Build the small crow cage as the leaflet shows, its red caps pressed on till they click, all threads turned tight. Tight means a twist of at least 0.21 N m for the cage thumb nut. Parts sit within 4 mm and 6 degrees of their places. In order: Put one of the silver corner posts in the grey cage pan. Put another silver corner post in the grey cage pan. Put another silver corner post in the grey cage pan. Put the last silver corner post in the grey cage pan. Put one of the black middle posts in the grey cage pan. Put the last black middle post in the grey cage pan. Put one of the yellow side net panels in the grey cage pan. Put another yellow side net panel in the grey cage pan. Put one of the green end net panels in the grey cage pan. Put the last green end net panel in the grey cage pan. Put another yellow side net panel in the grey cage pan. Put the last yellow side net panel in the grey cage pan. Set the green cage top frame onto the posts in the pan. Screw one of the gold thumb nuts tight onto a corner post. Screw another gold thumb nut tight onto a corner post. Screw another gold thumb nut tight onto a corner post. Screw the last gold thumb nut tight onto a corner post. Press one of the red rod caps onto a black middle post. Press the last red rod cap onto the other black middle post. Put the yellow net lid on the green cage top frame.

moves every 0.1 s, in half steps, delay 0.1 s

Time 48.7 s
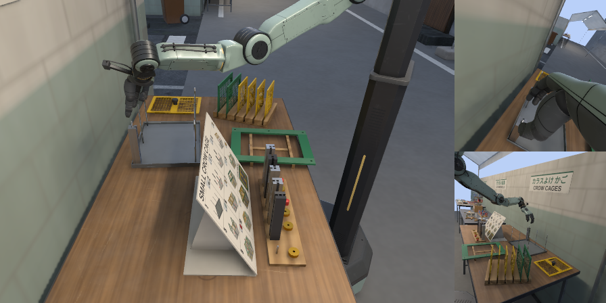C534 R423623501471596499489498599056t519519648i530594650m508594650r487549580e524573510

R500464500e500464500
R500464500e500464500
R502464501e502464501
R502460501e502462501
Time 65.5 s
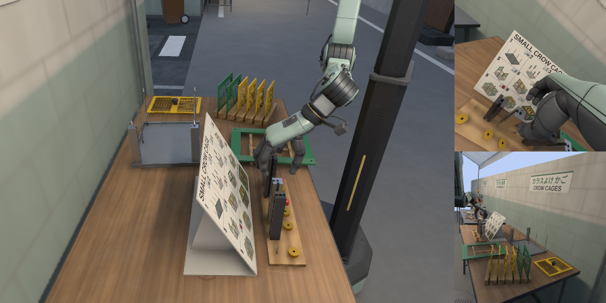C534 R542634428500600501400500500056t519518649i531593650m508594650r487548580e597584515

R500508500
hold
hold
hold
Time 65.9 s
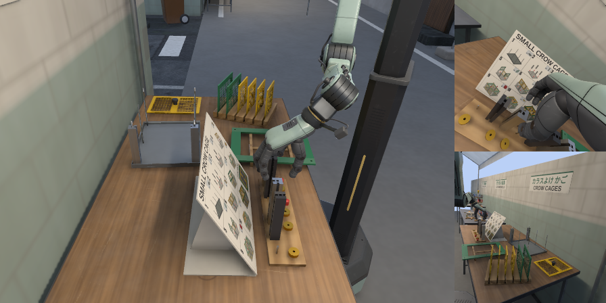C534 R542635428500600500400500500056t519518649i531593650m508594650r487548580e597583514

hold
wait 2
R500506500t500503500i500496500m500497500
R500514500t500505500i500494500m500495500
R500522500m500495500
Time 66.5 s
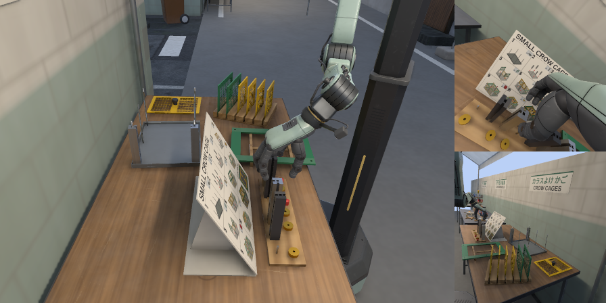C534 R542636428500600500400500500055t519519649i531593650m508593650r487548580e597583514

R499530502t500504500i500494500m500495500
R499534502t500504500i500494500m500495500
R500532500t500504500i500494500m500495500
R500522500t500504500i500494500m500495500
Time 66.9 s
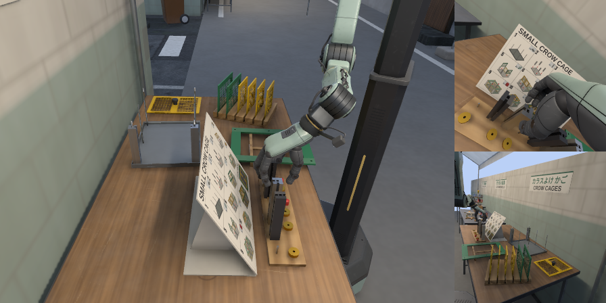C534 R542642428500600500400500500042t520524649i531585650m508587650r487548580e597583514

R500514500t500504500i500494500m500495500
Rt500504500i500494500m500495500
Rt500504500i500494500m500495500
Rt500504500i500494500m500495500
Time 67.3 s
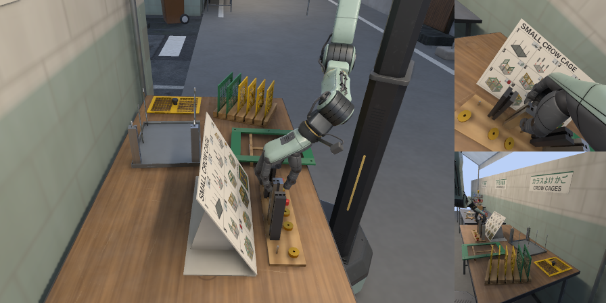C534 R542646428500600500400500500031t520529649i531577650m508580650r487548580e597583514

R502500501t500505500i500496500m500495500
Rt500499500i499499499m500495500
R500498500t500504499i499496499m500498499
R500490500t501512497i499492498m500496498r500500498
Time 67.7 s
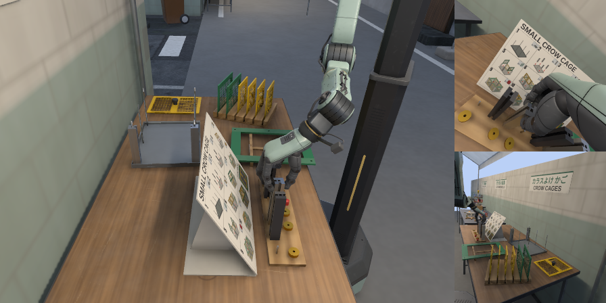C534 R542646428500600500400500500025t519530649i531574651m508576651r487548580e597583514

R500476500t502520495i499490497m500494497r500500496
R500454500t502522494i498489496m500492496
R499434502m500491496r500500496
R494426513r500500497
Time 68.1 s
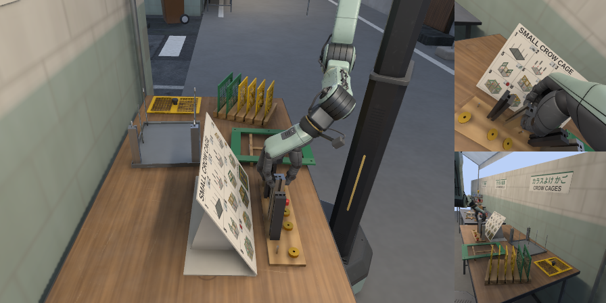C534 R542640428500600500400500500023t519532648i531573650m508575650r487548576e597583515

R487428531r500500497
R475438557r500501497
R463448577
R455458598r500501497
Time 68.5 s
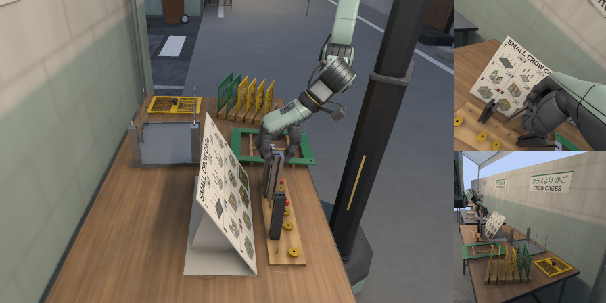C534 R539625434500600500400500500023t519532648i531573650m509575650r487549572e596585519

R450464607
R449466611r500501497
R449466611500498500500
R449466609
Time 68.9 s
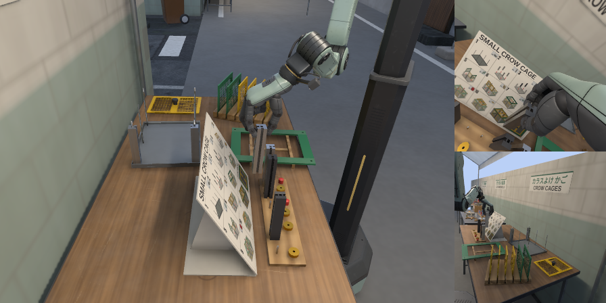C534 R528616457500600499400500500023t519532648i531573650m509575650r487550569e597588533

R449466609r500501499
R449466611502498501500
R449464611
R449464609
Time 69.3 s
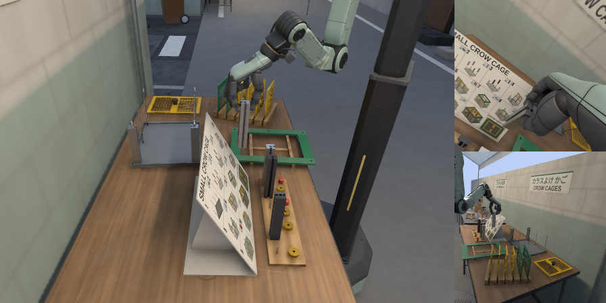C534 R517609482501600499400501498023t519532648i531573650m509575650r487551567e600590543

R449466609502500501500
R451470605502498501500
R453474602
R450478603
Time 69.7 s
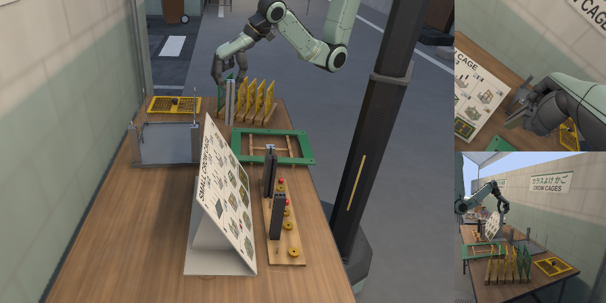C534 R506601506501600499400501496023t519532648i531573650m509575650r487551567e599590547

R449482606502500501500
R449486609
R449486609502498501500
R449486609
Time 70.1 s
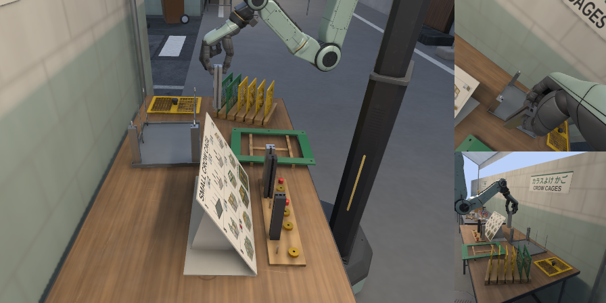C534 R495598529501600499400501496023t519532648i531573650m509575650r487551567e593590549

R449488611
R448488612502498501500
R447486614501496503500
R449488611
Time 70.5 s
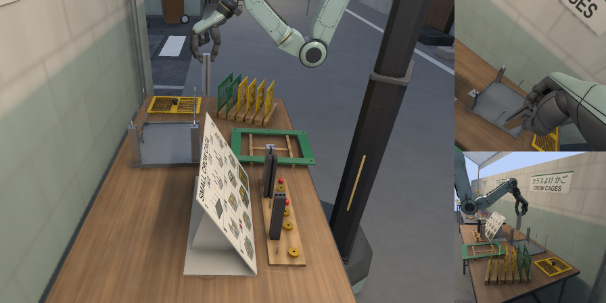C534 R483595554501600499400501494023t519532648i531573650m509575650r487551567e582587554

R453490602502500501500
R463496582t503521495i499489497m499491497
R473504556
R485510531
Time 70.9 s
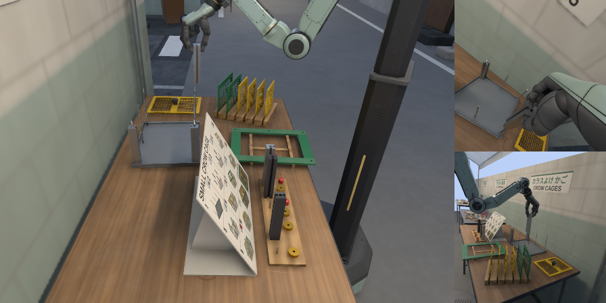C534 R473593576501600499400500492023t519532648i531573650m509575650r487551567e571583562

R495510511
R500506500
hold
hold
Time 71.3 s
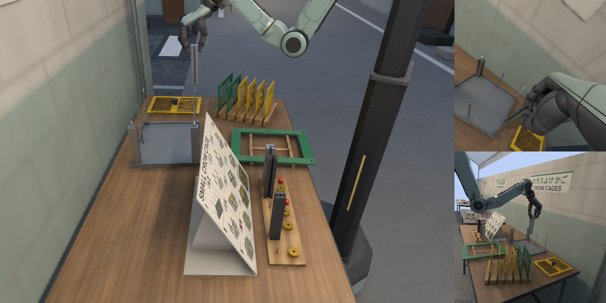C534 R471595580500600499400500493023t520532649i532573651m508575650r487551567e570583564

hold
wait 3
R500504500
R498508499
R498512499
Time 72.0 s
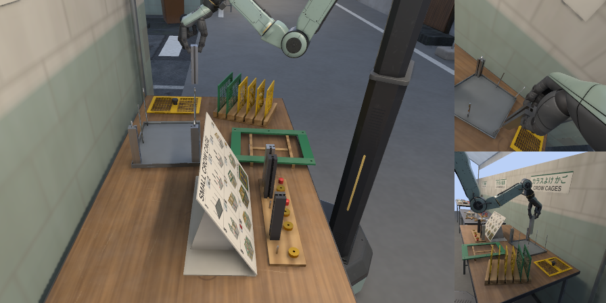C534 R471596580500600500400500493023t520532649i532573651m508575650r487551567e570583564

R500512500
R500514500
R500516500
R501516498
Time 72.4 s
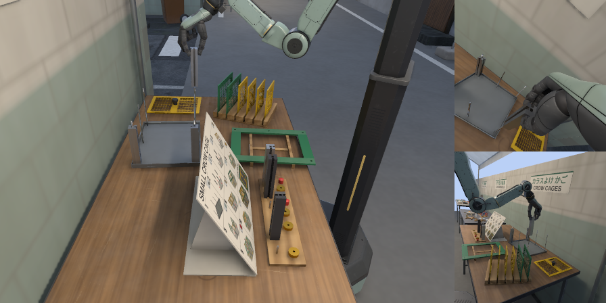C534 R471599580500600500400500493023t520532649i532573651m508575650r487551567e571583563

R501514498
R500514500
R502514501
hold
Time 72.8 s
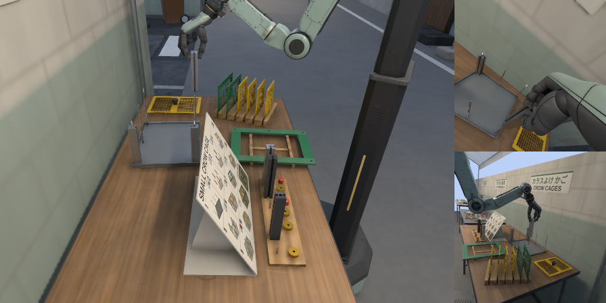C534 R471602580500600499400500493023t520532649i532573651m508575650r487551567e573584563

R500500500t504520495m499491496
hold
hold
R499506502500502500500
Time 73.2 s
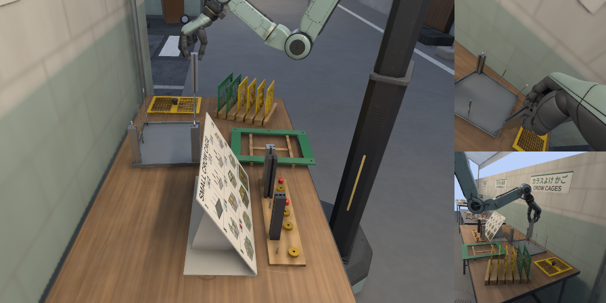C534 R471603580500600499400500493023t520532649i532573651m508575650r487551567e574584563

R497516501501506498500
R497536501499510497500
R499560502499510497500
R502590501499506497500
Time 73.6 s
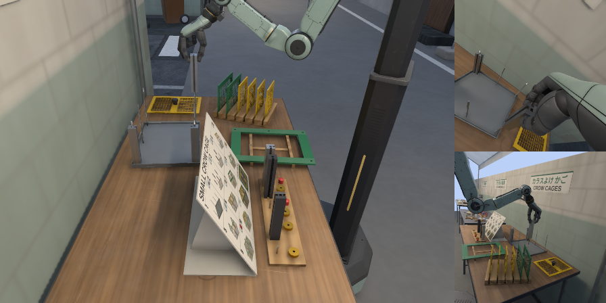C534 R470606580500600499400500497023t521532649i532573651m508574649r487551567e574584562

R501608498
R503612499
R504612500
R504604502t502521494
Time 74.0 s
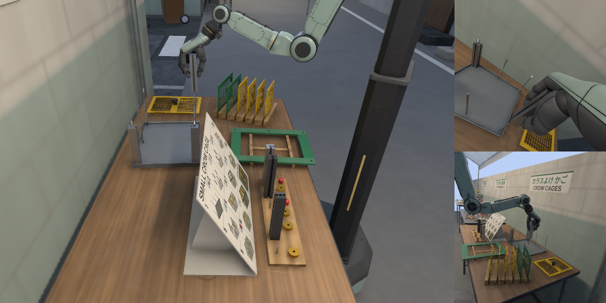C534 R470624580501600499400501499023t521532649i532573651m508574649r487551567e579586560

R502580501
R504558500
R502540501
R502524501
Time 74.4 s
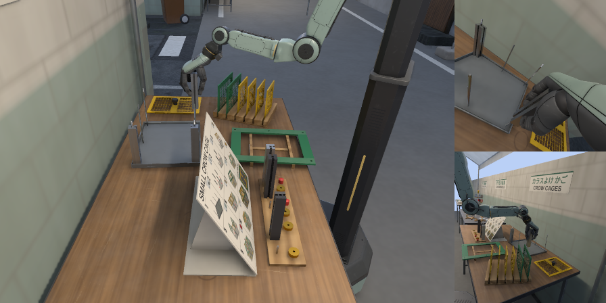C534 R470643580502600499400502499023t521532649i532573651m508574649r487551567e581587560

R500512500
R500506500t500521494m500493497
hold
hold
